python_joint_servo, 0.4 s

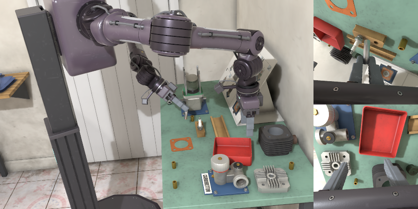R joints 108 76 -127 95 -71 3 -48, 425 -458 150, 0 0 -100, 41 91 0, 68. L joints 61 20 -117 109 10 -48 -77, 364 -146 95, 50 -60 -62, 47 79 -39, 10. Torso joints 811. Base. Camera -161 -1216 755, 31 83 -47, 91 -41 -11
right.servo_j([1.893, 1.329, -2.210, 1.658, -1.239, 0.047, -0.831])
right.gripper.move(0.068)
left.servo_j([1.057, 0.345, -2.046, 1.901, 0.169, -0.841, -1.351])
left.gripper.move(0.010)
torso.move(0.811)
base.move(0.000, 0.000, 0.000)

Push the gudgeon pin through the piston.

right.servo_j([1.891, 1.327, -2.211, 1.656, -1.238, 0.048, -0.831])
left.servo_j([0.815, 0.492, -1.886, 2.064, 0.254, -0.998, -1.006])
left.gripper.move(0.000)
